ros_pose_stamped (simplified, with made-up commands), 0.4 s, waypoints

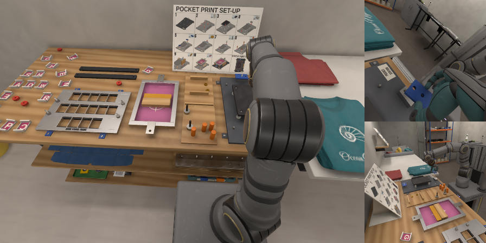R 356 -90 115, 5 -11 -99, -98 -19 -3, 19, tips 16 17 91, 16 60 92, 5 38 52. Base. Head 3 54. Camera 13 162 543, 58 3 -81, 5 -100 0
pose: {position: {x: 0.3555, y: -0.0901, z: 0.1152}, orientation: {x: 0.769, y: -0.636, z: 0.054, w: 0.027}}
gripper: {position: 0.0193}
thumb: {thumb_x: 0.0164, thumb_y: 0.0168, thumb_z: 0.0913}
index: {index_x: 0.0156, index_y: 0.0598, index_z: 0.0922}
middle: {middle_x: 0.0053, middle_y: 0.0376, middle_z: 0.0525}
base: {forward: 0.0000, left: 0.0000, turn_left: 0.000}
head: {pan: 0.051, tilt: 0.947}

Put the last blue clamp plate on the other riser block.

pose: {position: {x: 0.3320, y: -0.1026, z: 0.1205}, orientation: {x: 0.701, y: -0.711, z: 0.045, w: 0.032}}
gripper: {position: 0.0048}
thumb: {thumb_x: 0.0172, thumb_y: 0.0317, thumb_z: 0.0854}
index: {index_x: 0.0169, index_y: 0.0455, index_z: 0.0862}
middle: {middle_x: 0.0053, middle_y: 0.0371, middle_z: 0.0532}
base: {forward: 0.0001, left: 0.0000, turn_left: 0.000}
